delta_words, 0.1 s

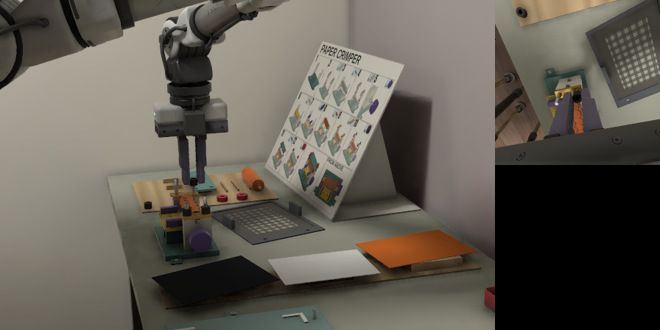R -99 374 1281, -1 100 0, 97 1 23, 13. Base. Camera 1191, -1 27 96, 100 3 0

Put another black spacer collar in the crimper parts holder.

R left 1 up 28 away 3 tipaway 0 close 3
